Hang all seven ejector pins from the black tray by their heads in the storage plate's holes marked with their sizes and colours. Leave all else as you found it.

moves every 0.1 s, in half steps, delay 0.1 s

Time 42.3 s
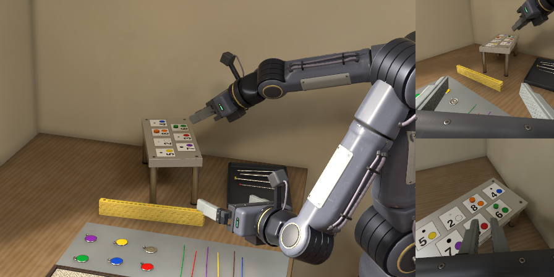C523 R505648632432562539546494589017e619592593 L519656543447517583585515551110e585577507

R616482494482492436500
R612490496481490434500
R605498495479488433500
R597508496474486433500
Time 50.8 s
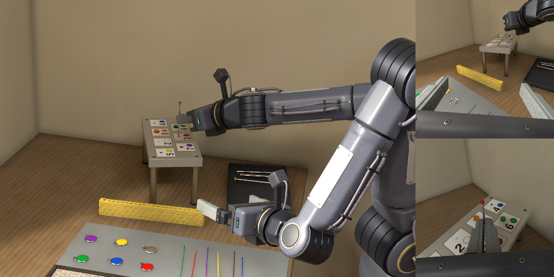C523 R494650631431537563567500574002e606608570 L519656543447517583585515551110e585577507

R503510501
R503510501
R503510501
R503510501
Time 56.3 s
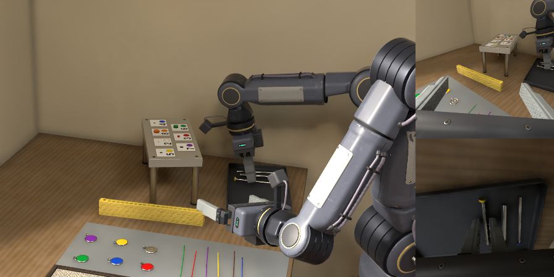C523 R540688633526597498508500600013e600619617 L519656543447517583585515551110e585577507

R502504499
hold
hold
R503500501500500500487
hold
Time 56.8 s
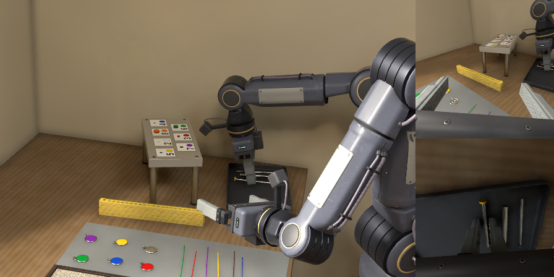C523 R540689633526597498508500600013e600619617 L519656543447517583585515551110e585577507

hold
hold
hold
hold
R502484499
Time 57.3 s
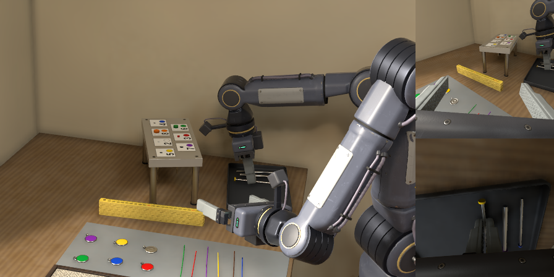C523 R540689633526597498508500600004e600619617 L519656543447517583585515551110e585577507

R501466497
R496444491502500504500
R489428485507502506500
R480416476517510514500
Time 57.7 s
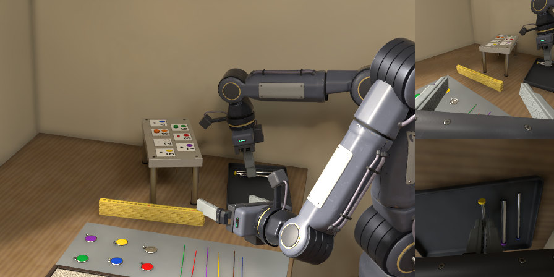C523 R539683633525597498508499600004e601618616 L519656543447517583585515551110e585577507

R470408467529516524500
R463410462538520536500
R460420459544524544500
R460430459542526549500
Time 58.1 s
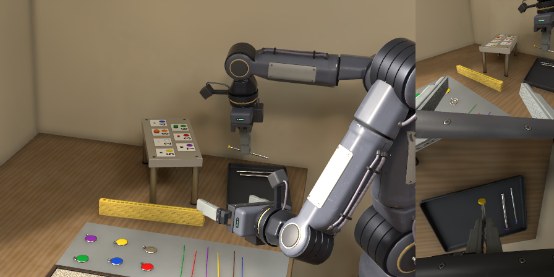C523 R533665626509598515520483597004e605607606 L519656543447517583585515551110e585577507

R460436461539524553500
R459442462537524554500
R456446461534522557500
R454454461531518559500
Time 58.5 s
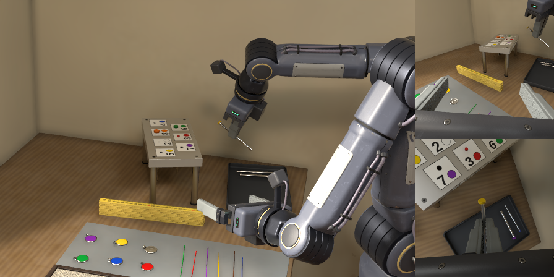C523 R524651618479587544547469583004e614596590 L519656543447517583585515551110e585577507

R453458460530516561500
R448462458527514565500
R443466455525512566500
R436476454521508561500
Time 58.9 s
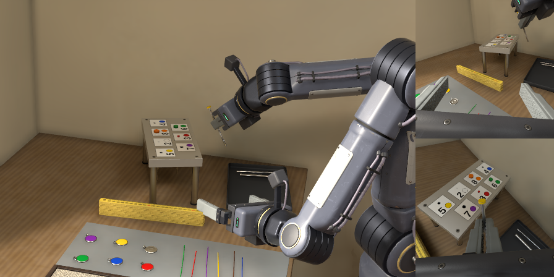C523 R513642609453560565569479570004e618595572 L519656543447517583585515551110e585577507

R431488454517506554500
R434504461512502536500
R445516474506500519500
R461518487
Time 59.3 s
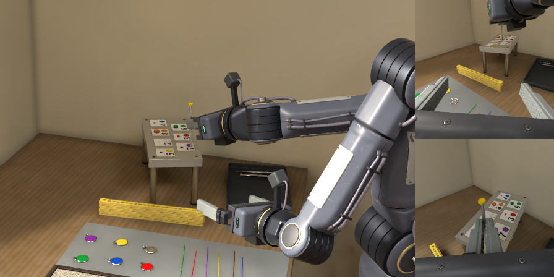C523 R499640599439531573576498565004e612609557 L519656543447517583584515551110e585577507

R478516495
R492510497
hold
hold
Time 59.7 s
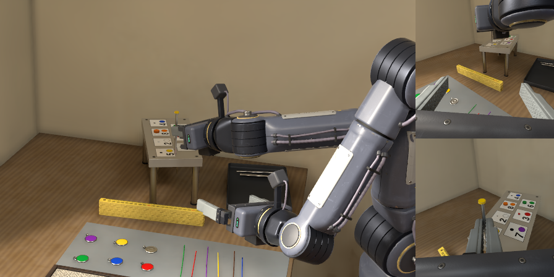C523 R493643598438528573576500565004e607616557 L519656543447517583584515551110e585577507

hold
R497500508
R489500516
R481502526
R478502530
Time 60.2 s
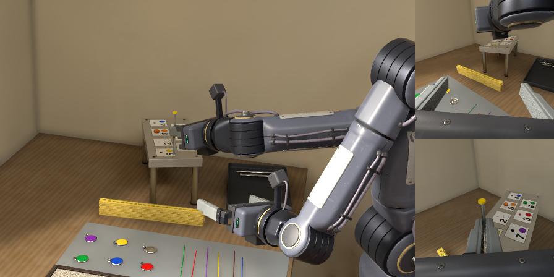C523 R491644599438528573576500565004e605616558 L519656543447517583585515551110e585577507

R477504532
R478504530
R484504523
R490502513
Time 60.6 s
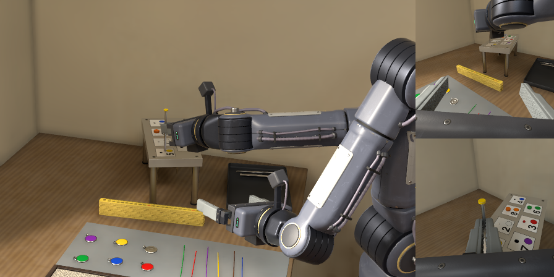C523 R486645605438529573576500565004e600621564 L519656543447517583585515551110e585577507

hold
hold
hold
R503498501
R503502501
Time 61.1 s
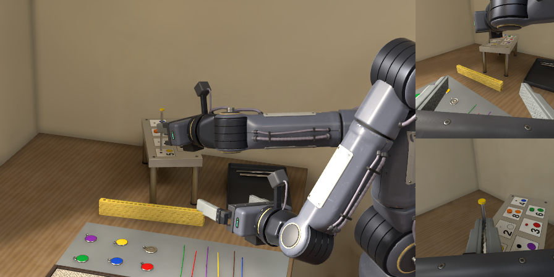C523 R484645607438528573576500565004e599622565 L519656543447517583585515551110e585577507

R504504500
R504502500
R504500500
R503500501
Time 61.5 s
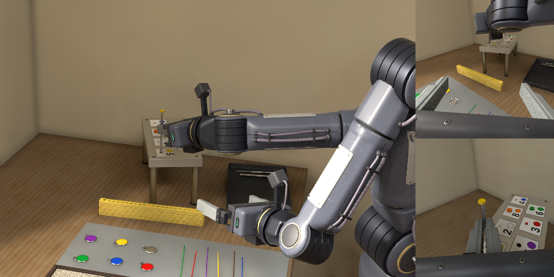C523 R484646607438528573576500565004e599622565 L519656543447517583585515551110e585577507

R502500499
hold
hold
R504498498
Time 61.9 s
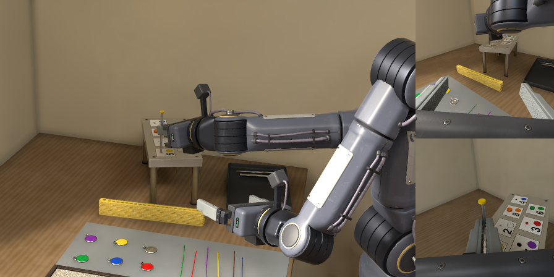C523 R484647607438528573576500565004e599622565 L519656543447517583585515551110e585577507

hold
R504498500
R505498502
R503500501
R503502501
R503506501
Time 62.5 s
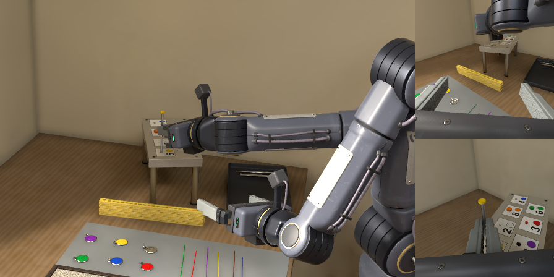C523 R484647607438528573576500565004e599622565 L519656543447517583585515551110e585577507

R503508501
R503508501
R503508501
R503510501
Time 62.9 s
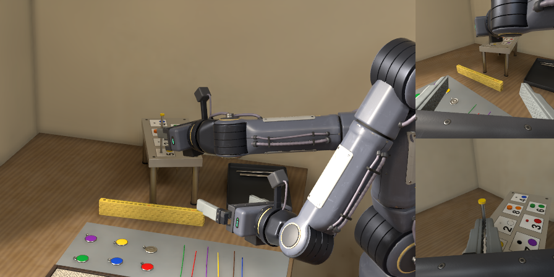C523 R484649607438528573576500565004e599623565 L519656543447517583585515551110e585577507

R503510501
R502510499
R503512501
R503510501
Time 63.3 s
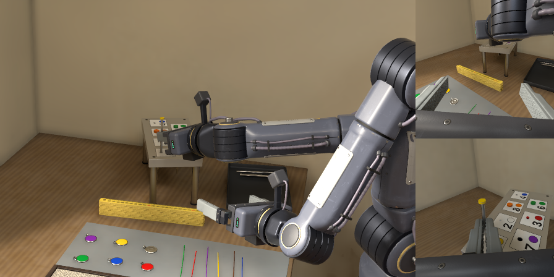C523 R484651607438528573576500565004e599624564 L519656543447517583585515551110e585577507

R503512501
R503512501
R503512501
R503510501
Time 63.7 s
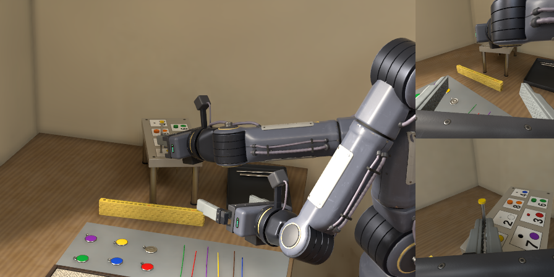C523 R484653607438528573576500565004e598625563 L519656543447517583585515551110e585577507

R503510501
R503510501
R503510501
R503510501
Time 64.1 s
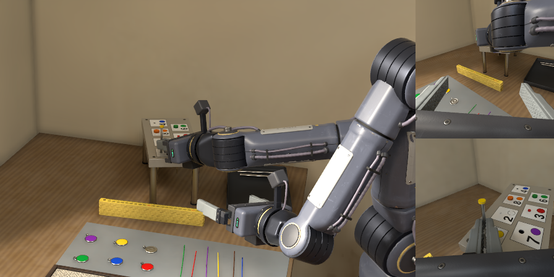C523 R484656607438528573576500565004e598625563 L519656543447517583585515551110e585577507

R503508501
hold
R503500501
hold
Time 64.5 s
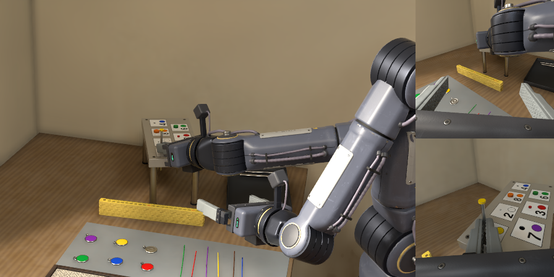C523 R484658607438528573576500565004e598626562 L519656543447517583585515551110e585577507

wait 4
R503498503
hold
hold
R503498503500500500510
R503498503500500500509
hold
hold
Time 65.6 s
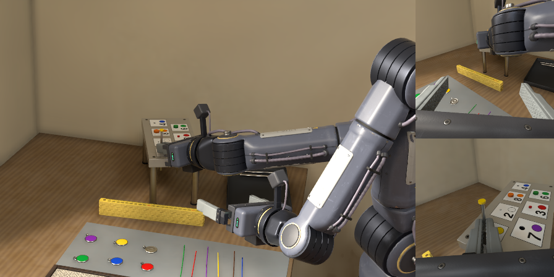C523 R484658607438528573576500565011e598626562 L519656543447517583585515551110e585577507

hold
hold
hold
hold
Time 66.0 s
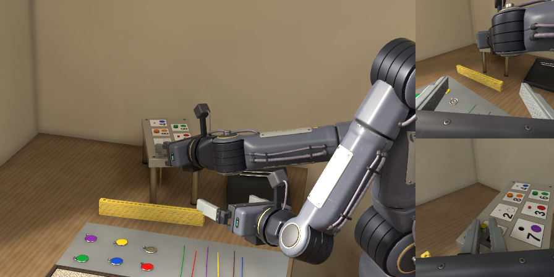C523 R484658608438528573576500565013e598626563 L519656543447517583585515551110e585577507

R502498499
R504496498
R513488494
R524476489499500503500
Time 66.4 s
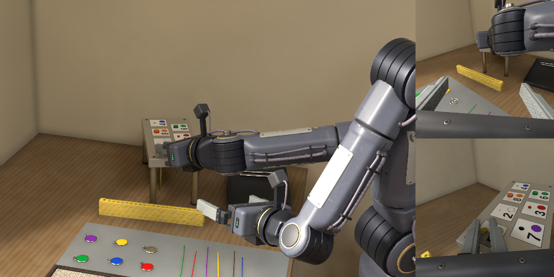C523 R485658607438529573576500565013e598626563 L519656543447517583585515551110e585577507

R543468494490502507500
R560470502479504512500
R571478512463510521500
R571490521449514527500
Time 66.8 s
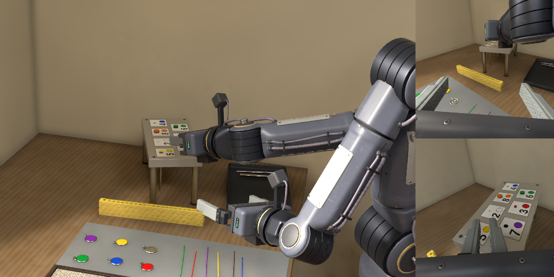C523 R494652607437532571577511563013e605616558 L519656543447517583585515551110e585577507

R564498526441518531500
R558504527441520531500
R553508525442524528500
R552508527440526527500
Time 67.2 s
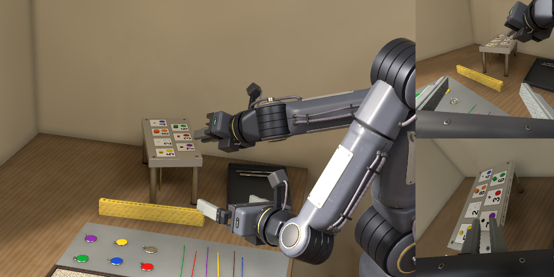C523 R507652612437546563577551539013e616603560 L519656543447517583585515551110e585577507

R548510529442528526500
R547510527443528524500
R546512525444530521500
R548514529443534519500
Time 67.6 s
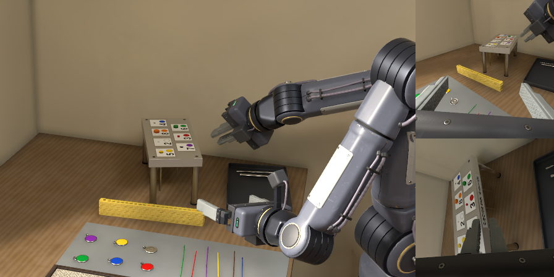C523 R515654617439558554570571502013e623594568 L519656543447517583585515551110e585577507

R545518528445536518500
R545518528444536516500
R545518528445538514500
R544520531446540511500
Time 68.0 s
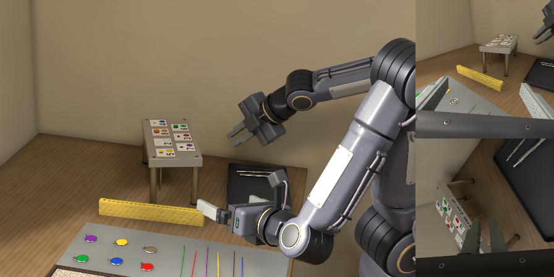C523 R526658624443572540552569450013e628587578 L519656543447517583585515551110e585577507

R546524530448542510500
R546526530449544508500
R547530532448546506500
R548534533449546503500
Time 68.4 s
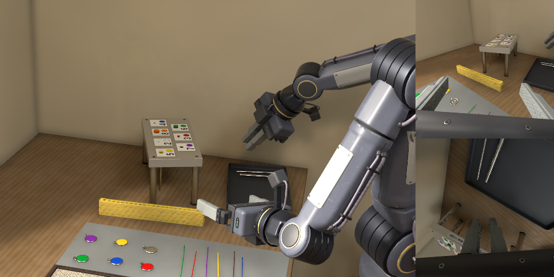C523 R535664630449582527525544414013e632584589 L519656543447517583585515551110e585577507

R549544535452544502500
R550552534458540499500
R539554529473526499500
R530552522487514499500
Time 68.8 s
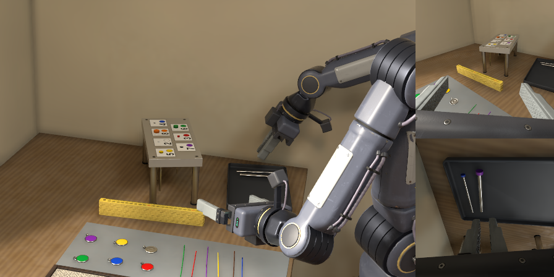C523 R545674638455588514496514401013e633584599 L519656543447517583585515551110e585577507

R518542512496506500500
R511530504
R504516500
R503504501
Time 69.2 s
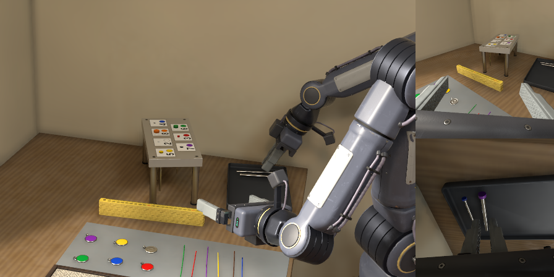C523 R548683640456589513492510401013e631585603 L519656543447517583585515551110e585577507

hold
hold
R498508501
R496518502501500502500
R497520503
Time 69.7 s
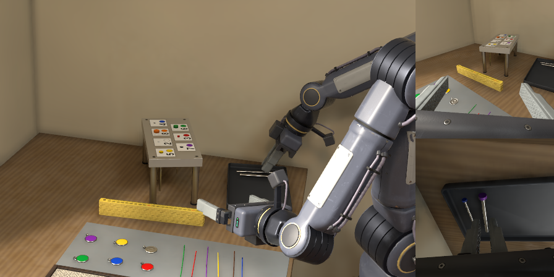C523 R548683640456589513492510401013e630586604 L519656543447517583585515551110e585577507

R499516503
R500512500
R502508499
hold
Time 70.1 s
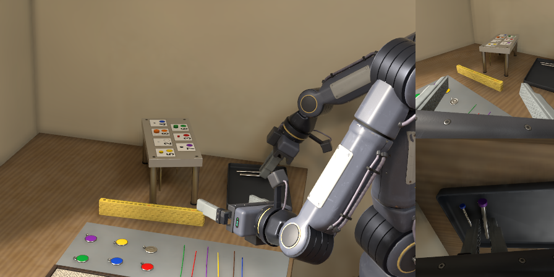C523 R547687641455588513492510401013e628587605 L519656543447517583585515551110e585577507

hold
R502498499500500500487
hold
hold
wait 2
